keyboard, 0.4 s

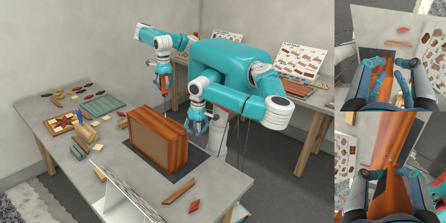R -22 513 1071, 1 100 0, 95 -1 31, 35, tips 0 -23 122, 24 0 122, 0 25 123, -24 0 122. L 116 617 836, -1 100 -1, 8 0 -100, 30, tips 0 22 123, 21 0 123, 0 -21 123, -21 0 123. Base. Camera 967, -1 52 85, 100 2 0

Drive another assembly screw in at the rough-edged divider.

R> a13 f18 s14 x15 L> x1
